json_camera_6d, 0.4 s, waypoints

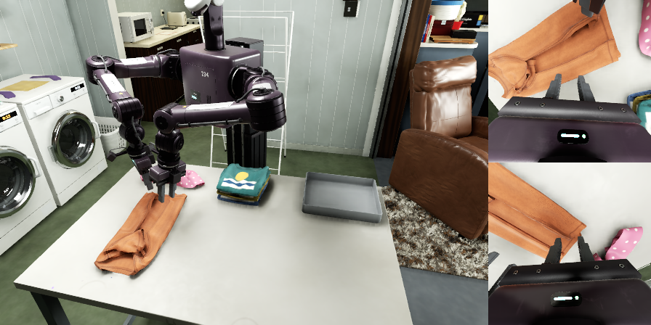R -349 79 1144, 11 86 49, -50 -37 78, 32. L -256 111 1040, -17 85 50, 63 -30 72, 32. Base. Camera 1513, -1 -86 -51
{"right": {"position": [-0.349, 0.079, 1.144], "rotation": [-0.856, 0.335, -0.393, -0.504, -0.374, 0.779], "gripper": 0.032}, "left": {"position": [-0.256, 0.111, 1.040], "rotation": [-0.760, -0.435, 0.483, 0.629, -0.301, 0.717], "gripper": 0.032}, "base": [0.000, 0.000, 0.000]}

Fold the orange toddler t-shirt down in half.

{"right": {"position": [-0.359, 0.084, 1.166], "rotation": [-0.958, 0.279, 0.067, -0.073, -0.461, 0.884], "gripper": 0.035}, "left": {"position": [-0.243, 0.088, 1.128], "rotation": [-0.905, -0.398, 0.152, 0.333, -0.438, 0.835], "gripper": 0.035}, "base": [0.000, 0.000, 0.000]}
